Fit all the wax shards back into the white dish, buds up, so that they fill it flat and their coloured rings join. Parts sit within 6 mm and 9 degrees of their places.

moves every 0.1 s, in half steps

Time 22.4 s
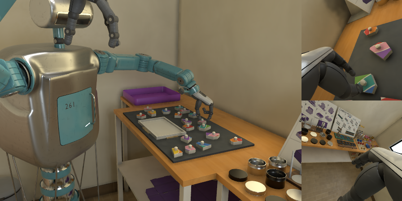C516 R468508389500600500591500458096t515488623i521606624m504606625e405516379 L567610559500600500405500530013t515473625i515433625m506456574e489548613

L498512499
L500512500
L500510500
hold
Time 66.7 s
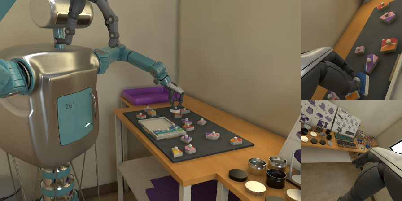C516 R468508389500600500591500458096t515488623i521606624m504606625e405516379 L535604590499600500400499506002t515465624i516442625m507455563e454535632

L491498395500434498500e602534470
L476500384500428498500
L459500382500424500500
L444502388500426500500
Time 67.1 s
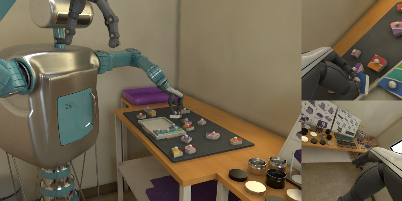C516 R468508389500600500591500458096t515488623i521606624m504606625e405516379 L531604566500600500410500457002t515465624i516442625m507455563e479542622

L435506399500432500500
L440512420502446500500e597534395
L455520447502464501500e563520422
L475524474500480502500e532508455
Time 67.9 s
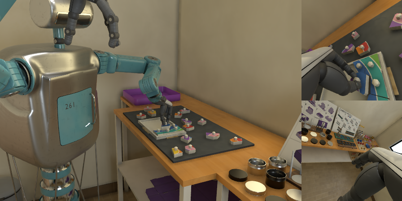C516 R468508389500600500591500458096t515488623i521606624m504606625e405516379 L518610548501600500435501424002t515465624i516442625m507455563e501550599

hold
L500502502500500502500
L500504502500498502500
L499506502500496502500
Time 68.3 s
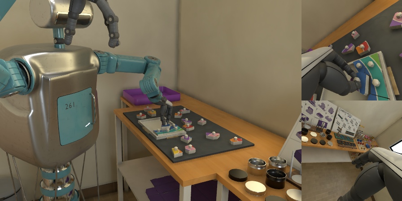C516 R468508389500600500591500458096t515488623i521606624m504606625e405516379 L518610548500600501435500424002t515465624i516442625m507455563e501551599

L498508500
L500510500
L500510500
L502510500
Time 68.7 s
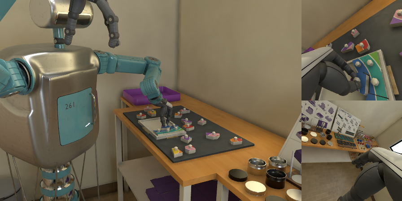C516 R468508389500600500591500458096t515488623i521606624m504606625e405516379 L518612548499600501436500423002t515465624i516442625m507455563e501551599

L501510498
L503510497
L503510497
L502508500
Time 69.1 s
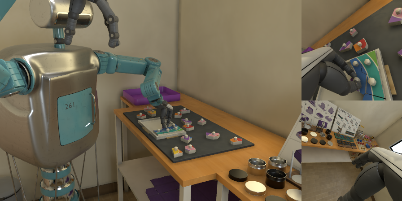C516 R468508389500600500591500458096t515488623i521606624m504606625e405516379 L519614548499600501436500423002t515465624i516442625m507455563e501552598

hold
hold
Lt502493498i501506498
L500500500502498500500t500497499i500502499
Lt500501500i500499500
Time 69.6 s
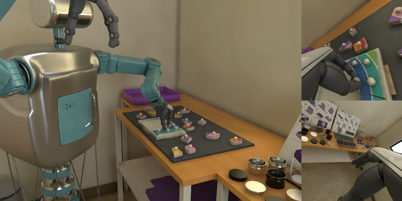C516 R468508389500600500591500458096t515488623i521606624m504606625e405516379 L519615548499600501437501423002t515465624i516441625m507455563e501553598

Li500499500
L500498500t500502500i500499500
L500496500t500503500i500498500
L500492500t500505500i500495500m500500501
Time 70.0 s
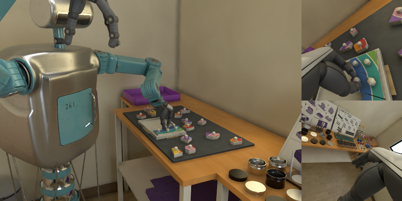C516 R468508389500600500591500458096t515488623i521606624m504606625e405516379 L519615548499600502437501422006t515468624i516439625m507455563e502553598

L500486500t500508500i499492500m500501505
L508478508498498500500t500506500m500501504
L520470520498496500500m500501507
L542466543500490500500m500500504
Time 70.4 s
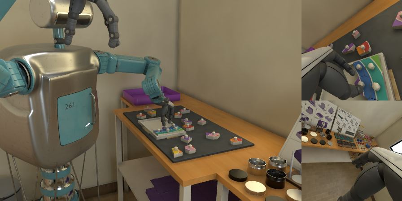C516 R468508389500600500591500458096t515488623i521606624m504606625e405516379 L520611549499600501438500422016t515475625i515432625m507456567e500550600

L563468566500484500500m500499504
L580480585500478500500m500500502
L588492595500474498500m500500502
L586506592500474498500m499500502e479488524
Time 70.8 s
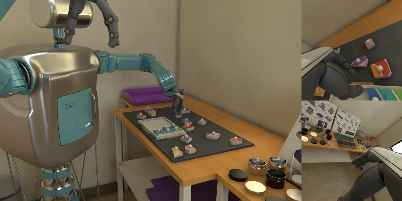C516 R468508389500600500591500458096t515488623i521606624m504606625e405516379 L536606566499600500450500413017t515475624i515431626m507456572e494546609

L574514580500478498500m499500502e490492511
L551524555501486498500m500500502
L531532531501492498500
L514524513
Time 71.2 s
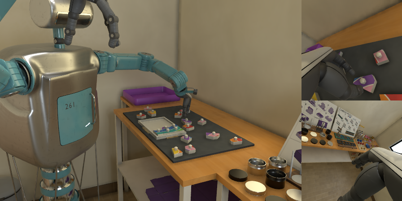C516 R468508389500600500591500458096t515488623i521606624m504606625e405516379 L547610578499600500461500408017t515475624i515431626m506456574e493546610

hold
hold
hold
hold
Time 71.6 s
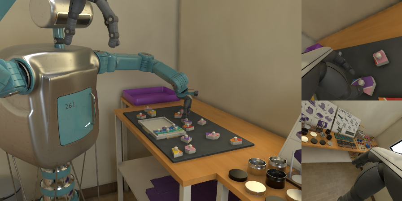C516 R468508389500600500591500458096t515488623i521606624m504606625e405516379 L548611579500600501461501408017t515475624i515431626m507456574e493546610

L500516500t500495500i500506500
L500528500
L500526500t500495500i500506500
L500516500498498500500t500495500i501506500
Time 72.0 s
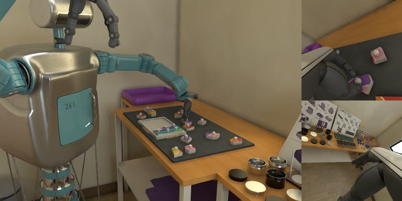C516 R468508389500600500591500458096t515488623i521606624m504606625e405516379 L548615579500600501461501408009t515471624i515436626m507456574e493548609

L500508500t500496500i501506500
L500504500500500500500t500495500i501506500
Lt500495500i501506500
Lt500498499i500503499
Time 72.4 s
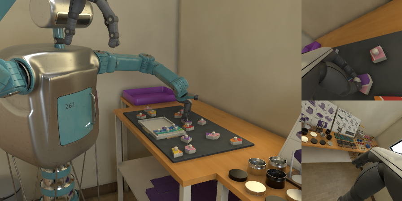C516 R468508389500600500591500458096t515488623i521606624m504606625e405516379 L548616579500600500462500408003t515467625i516442626m507456574e494548609

L500500500t501494498i501507497m500500498
Lt501492497i501509496m500500497
Li501508497m500500497
L500498500t500491498i501508498m500500497
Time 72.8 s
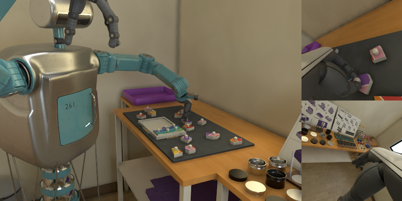C516 R468508389500600500591500458096t515488623i521606624m504606625e405516379 L548617579500600500462500408002t515467624i516443625m507456572e494548609

L500494500m500500497
L500486500m500500497
L500476500
L500466500500502500500i501509497m500500497
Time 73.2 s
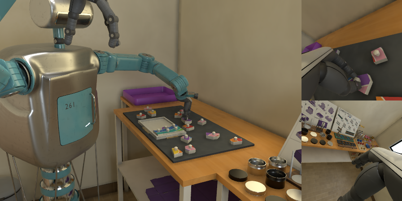C516 R468508389500600500591500458096t515488623i521606624m504606625e405516379 L548614579500600500462500408002t515466625i516442626m507456568e493547610

L495462497500508500500
L487460491500520500500
L474464480500544500500t501492497m500500497
L461470469500566500500
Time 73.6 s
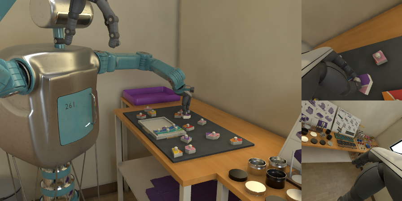C516 R468508389500600500591500458096t515488623i521606624m504606625e405516379 L545606577500600500447500415002t515466625i516442626m507456566e490545614

L449482462500584500500
L443492457498594500500m500499498
L441500455499598502500
L441502455500598502500
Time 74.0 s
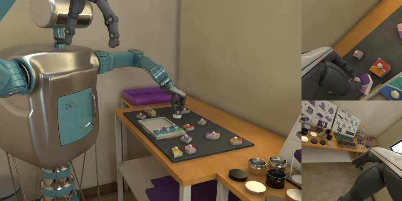C516 R468508389500600500591500458096t515488623i521606624m504606625e405516379 L534603568500600500406500465003t515466624i516443626m507455563e477542623

L446504458498592500500
L454508464498580500500
L467516475498556500500e465494517
L480522487498532500500e483504506
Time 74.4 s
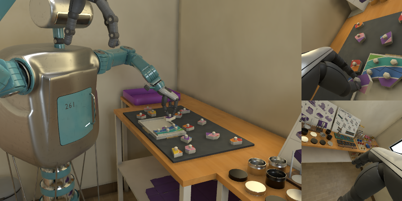C516 R468508389500600500591500458096t515488623i521606624m504606625e405516379 L524605561500600501402500520003t515466624i516443626m507455562e466539628

L492524494498514500500
L498526499
L500518500
L500506500
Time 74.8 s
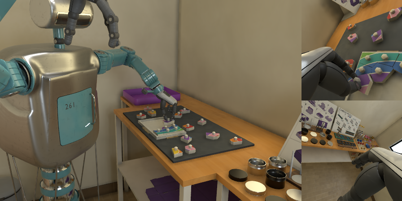C516 R468508389500600500591500458096t515488623i521606624m504606625e405516379 L523610560500600500404500526003t515466624i516443626m507455562e466540628

hold
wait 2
L502502501
L504504501500498498500
L504508501499498496500
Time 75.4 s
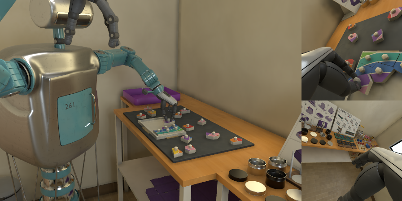C516 R468508389500600500591500458096t515488623i521606624m504606625e405516379 L524610560500600500403500526003t515466624i516443626m507455562e466540628

L502508501
L500508500
L498508500
L500510500
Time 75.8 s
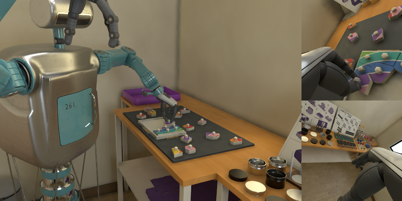C516 R468508389500600500591500458096t515488623i521606624m504606625e405516379 L524612560501600499403502525003t515466624i516443626m507455562e467540628

L500510500
L501512498
L503512497
L503510497
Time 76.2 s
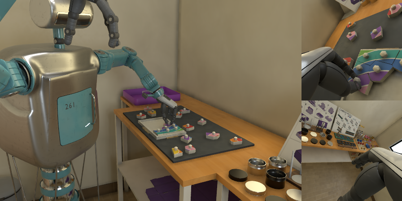C516 R468508389500600500591500458096t515488623i521606624m504606625e405516379 L524614560501600499403502525003t515466624i516443626m507455562e468541628

hold
hold
Lt501493498i501508497
Lt501497499i501504499
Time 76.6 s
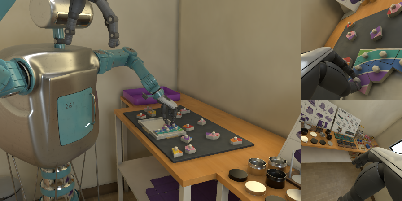C516 R468508389500600500591500458096t515488623i521606624m504606625e405516379 L524615560501600499403502525003t515467624i516443626m507455562e468541627

Lt500501500i500499500
L500500500500498500500
L500498500t500501500i500498500
L500496500t500502500i500498500
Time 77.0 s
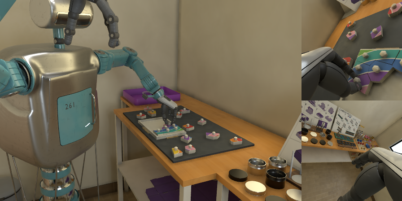C516 R468508389500600500591500458096t515488623i521606624m504606625e405516379 L524615560501600499403502524005t515468624i516441626m507455562e469541627

L500492500t500504500i499496500
L501486498t500508500i499490500m500501505
L511478493500494500500t500506500m500501504
L523470486500484500500t500503500m500501508
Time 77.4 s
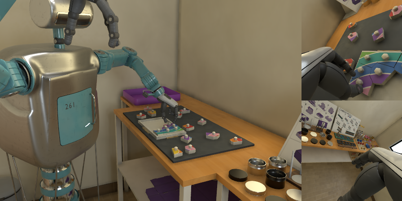C516 R468508389500600500591500458096t515488623i521606624m504606625e405516379 L525613559502600499403502524014t515474624i515434626m507456565e469541627

L552466470500464500500m500500505
L579468455500444502500m499499504
L600480441500428502500m499500502e632522402
L611492434500418500500m500500502e634520372
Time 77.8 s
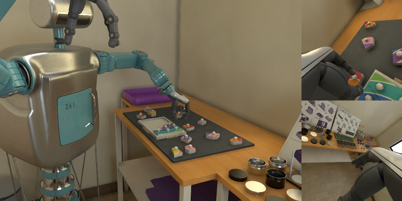C516 R468508389500600500591500458096t515488623i521606624m504606625e405516379 L540606551500600500401500487017t515475624i515430626m506456571e488545615

L616498431500414500500m500500502e621518353
L614502431500414500500m500500502e600518342
L604506438502422500500
L589514446502432500500
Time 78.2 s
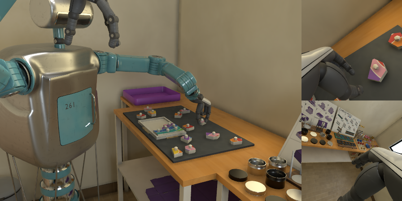C516 R469509389500600500591500458096t515488623i521606624m504606625e405516379 L563606537499600500426499433017t515475624i515430626m506456573e509548584

L562526461501450498500m500500501
L538534478501470498500
L519524493501486498500
hold
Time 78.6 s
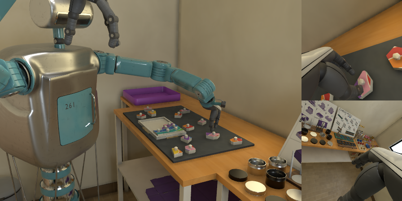C516 R468508389500600500591500458096t515488623i521606624m504606625e405516379 L573611531500600500445500416017t515475624i515430626m506456574e513552566

hold
L500502500
hold
L500508500t500495500i500507499
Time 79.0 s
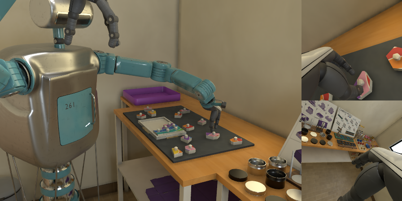C516 R468508389500600500591500458096t515488623i521606624m504606625e405516379 L573612531500600501446501416017t515475624i515430626m506456574e513552566

L500520502498500500500
L502526501t500495500i500506500
L502522501t500496500i500504500
L500514500t500496500i500505500
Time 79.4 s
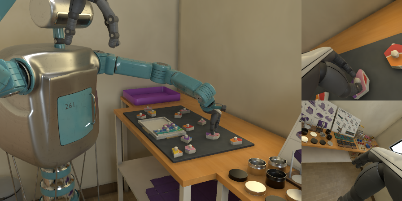C516 R468508389500600500591500458096t515488623i521606624m504606625e405516379 L573616532500600500446500416008t515470624i515437626m506456574e512554565

Lt500496500i501506500
Lt500496500i501505500
Lt500498500i500501500
Lt500497499i500504499m500500499
Lt501493498i501508497m500500497
hold
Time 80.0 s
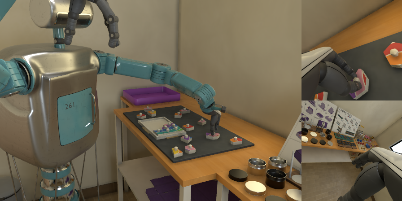C516 R468508389500600500591500458096t515488623i521606624m504606625e405516379 L573617532500600500446500416002t515467624i516442626m506456573e512555565

Lt501491497i502509497m500500497
L500496500i501508498m500500497
L500492500m500500497
L500482500t500492498m500500497
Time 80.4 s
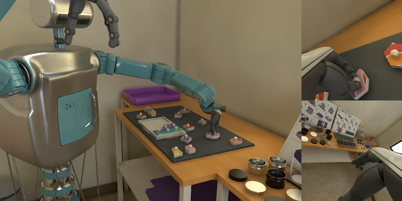C516 R468508389500600500591500458096t515488623i521606624m504606625e405516379 L573616532500600500446500416002t515466624i516442626m506456569e512554566

L500472502
L497464503500504500500m500500497
L489460507500512500500e500474531
L474460519500530500500t501492498m500500497
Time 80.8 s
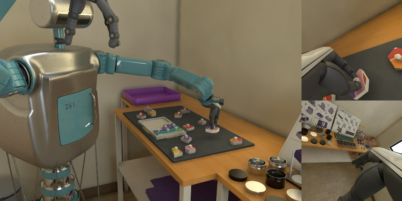C516 R468508389500600500591500458096t515488623i521606624m504606625e405516379 L571608533500600500440500420002t515466624i516442626m506456566e513551569

L453466535500554502500
L434474548500576502500m500500497
L420486558500590500500
L414498559500600500500
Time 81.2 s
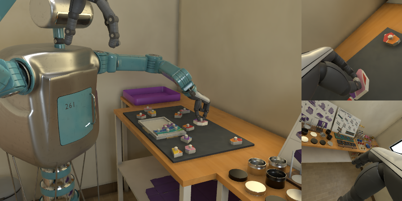C516 R468508389500600500591500458096t515488623i521606624m504606625e405516379 L557603543500600500407500464002t515466624i516442626m507456563e504547596

L414502557500602502500
L419500554499600502500
L426500550499596502500
L434502548499590502500
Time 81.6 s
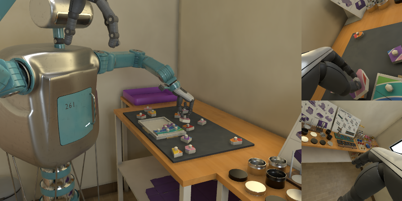C516 R468508389500600500591500458096t515488623i521606624m504606625e405516379 L541604554500600501406499533002t515466624i516442626m507456563e481543621

L443500542498584500500
L450500538498578500500
L455500534498574500500e452494523
L457500534500574500500e466500513
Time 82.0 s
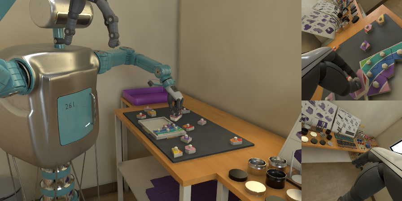C516 R468508389500600500591500458096t515488623i521606624m504606625e405516379 L530604561500600500438499578002t515466624i516442626m507456563e466539628

L459498531498574500500e477502508
L460502531498576500500
L464506528500580500500
L474512521500566500500
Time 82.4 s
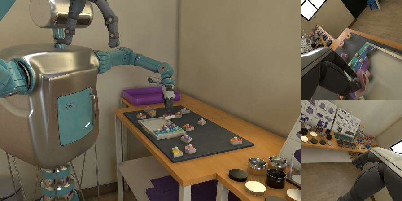C516 R468508389500600500591500458096t515488623i521606624m504606625e405516379 L521604567500600500488500599002t515466624i516442626m507456563e463540630

L486520510500544502500
L493526504500522502500
L499526502
L500520502
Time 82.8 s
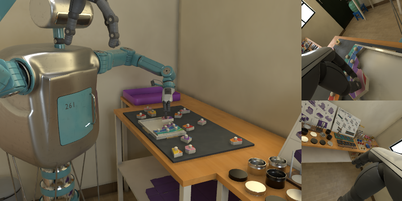C516 R468508389500600500591500458096t515488623i521606624m504606625e405516379 L520609568500600500502500600002t515466624i516442626m507456563e466540628

hold
L500502500
hold
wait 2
L500502500496502499500
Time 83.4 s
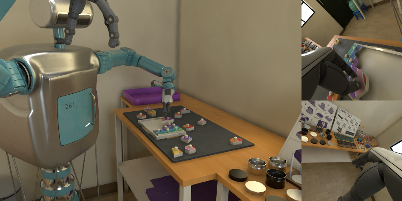C516 R468508389500600500591500458096t515488623i521606624m504606625e405516379 L520610568500600500502500600002t515466624i516442626m507456563e467540628

L500506500493502498500
L500510500493502498500
L498510500
L498512500
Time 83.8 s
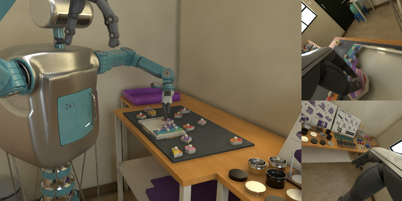C516 R468508389500600500591500458096t515488623i521606624m504606625e405516379 L520612568501600496503504600002t515466624i516442626m507456563e467541628

L500512500
L502510500
L503508497
L503510497
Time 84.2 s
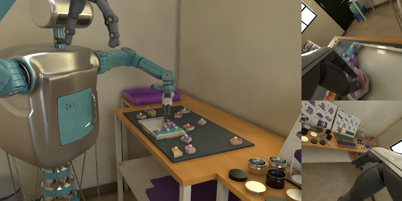C516 R468508389500600500591500458096t515488623i521606624m504606625e405516379 L520614568501600496503504600002t515466624i516442626m507456563e468541628

L504510499
hold
hold
Lt501493498m500499500
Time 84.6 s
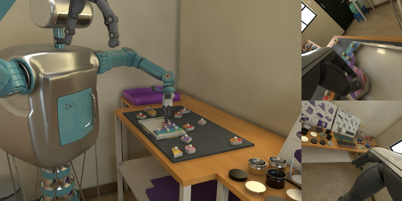C516 R468508389500600500591500458096t515488623i521606624m504606625e405516379 L521615568501600496503504600002t516466624i516442626m507455563e468541627

Lt501497499i501504499
L500500500500498500500t500501500i500499500m500501500
Lm500501500
Lt500501500i500498500
L500498500t500502500i500498500
L500496500t500504500i499497500
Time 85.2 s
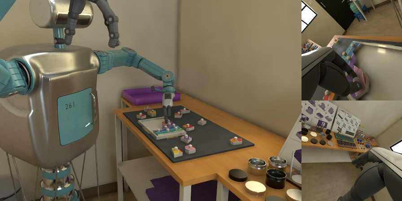C516 R468508389500600500591500458096t515488623i521606624m504606625e405516379 L521615568501600496503504600005t516468624i516440626m507456563e468541628

L500492500t500509500i499491500m500502503
L500486498500498500500t500506500m500501507
L501478496500494500500i500494499m500500506
L504470491500484502500m500500504
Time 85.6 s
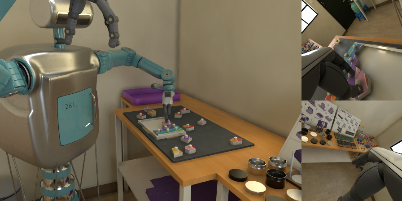C516 R468508389500600500591500458096t515488623i521606624m504606625e405516379 L521612568501600496501504600016t515475624i515431626m507457568e467541628

L511466479502464501500m500500502
L517468463502446501500m500500502
L521482451502438501500m500500502
L521494447500436502500m500500502
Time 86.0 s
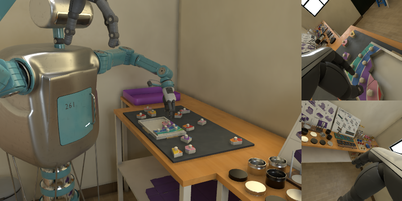C516 R468508389500600500591500458096t515488623i521606624m504606625e405516379 L524606561501600498468502595016t515475624i515431625m507457571e465539629

L523500445500438502500i500501500m500500502
L524500440500440502500m500500502
L525498438500440502500m499499502
L529500435500436500500
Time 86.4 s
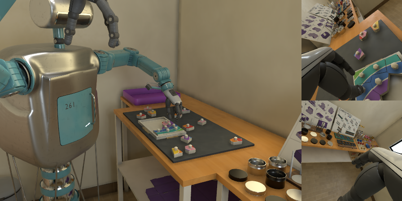C516 R468508389500600500591500458096t515488623i521606624m504606625e405516379 L528606549499600499431500572016t515475624i515431625m506457573e473541625

L535500427500430500500
L539500418500426500500e603524420
L540506415501426498500e610520397
L537512420501432498500
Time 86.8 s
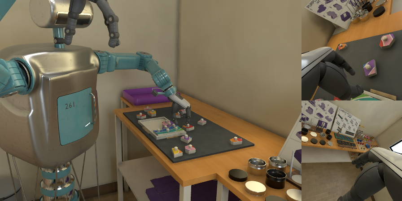C516 R468508389500600500591500458096t515488623i521606624m504606625e405515379 L536607532499600500404499530016t515475624i515431625m506457574e493546610

L526524442501450498500
L516532465502470500500
L507522486
L501510496
